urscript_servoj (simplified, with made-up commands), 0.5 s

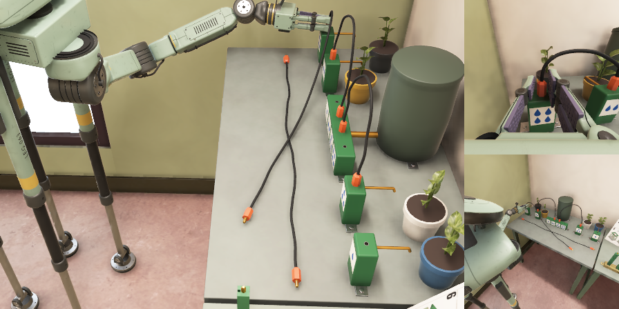R joints -100 64 62 81 75 33 43, 721 571 130, 99 14 -5, 14 -99 1, 24. Torso joints 559. Base. Camera 939 -894 905, -25 70 -67, 95 33 -1
servoj([-1.7374, 1.1164, 1.0734, 1.4067, 1.3095, 0.5797, 0.7486])
rq_move(203)
set_torso([0.559])
set_base([0.000, 0.000, 0.0000])

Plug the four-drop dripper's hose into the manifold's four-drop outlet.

servoj([-1.7982, 1.0926, 1.0318, 1.4962, 1.3933, 0.6475, 0.6353])
rq_move(191)
set_torso([0.560])
